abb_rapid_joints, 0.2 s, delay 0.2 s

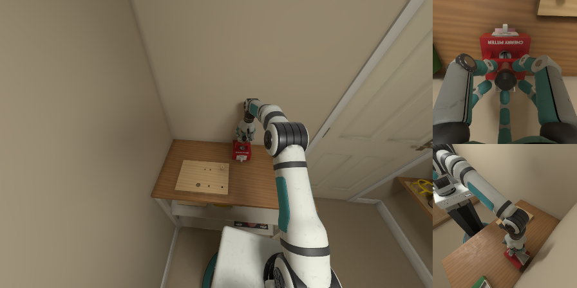R joints -16 55 59 1 64 -31, 737 199 193, 2 1 -100, 68 73 2, 48, tips 0 -32 146, 31 -10 146, 19 26 146, -19 26 146, -30 -10 146. Torso joints 822. Base. Camera 21 208 888, 65 17 -74, 25 -97 0
MoveAbsJ [-16.2,55.3,59.1,0.5,64.1,-30.9], vmax, fine, tool0;
g_MoveTo 48.1;
Set_thumb [0.0,-32.2,146.1];
Set_index [31.0,-9.7,146.3];
Set_middle [19.1,26.0,146.2];
Set_ring [-18.7,25.6,146.2];
Set_little [-30.2,-9.5,145.9];
Set_torso [822.4];
Set_base [0.0,0.0,0.0];

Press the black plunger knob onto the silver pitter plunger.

MoveAbsJ [-16.3,48.7,64.3,0.5,65.5,-30.7], vmax, fine, tool0;
g_MoveTo 48.2;
Set_thumb [0.0,-32.4,146.2];
Set_index [31.0,-9.8,146.1];
Set_middle [18.7,25.8,146.7];
Set_ring [-19.3,26.0,146.0];
Set_little [-30.8,-9.6,145.7];
Set_base [-0.1,0.0,0.0];
